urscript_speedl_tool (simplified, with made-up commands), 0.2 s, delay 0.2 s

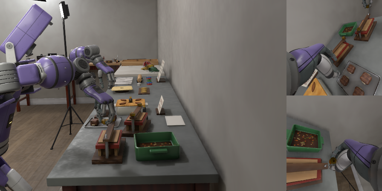R -156 314 1072, 0 100 0, 87 0 -50, 20, tips 16 27 125, 24 63 126, 7 63 125, -10 43 56. L -215 271 1601, 0 100 -1, -85 1 53, 36, tips 15 -21 124, 24 -72 126, 6 -72 126, -10 -40 66. Base. Camera 490, -1 20 98, 100 3 0

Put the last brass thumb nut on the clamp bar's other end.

right: speedl(in_tool([0.000, 0.000, 0.000, 0.00, 0.00, 0.00]), a=5)
right: rq_move(240)
right: set_thumb([0.000, 0.000, 0.000])
right: set_index([0.000, 0.000, 0.000])
right: set_middle([0.000, 0.000, 0.000])
right: set_ring([0.000, 0.000, 0.000])
left: speedl(in_tool([0.000, 0.000, 0.000, 0.00, 0.00, 0.00]), a=5)
left: rq_move(159)
left: set_thumb([0.000, 0.000, 0.000])
left: set_index([0.000, 0.000, 0.000])
left: set_middle([0.000, 0.000, 0.000])
left: set_ring([0.000, 0.000, 0.000])
set_base([0.008, 0.000, 0.00])
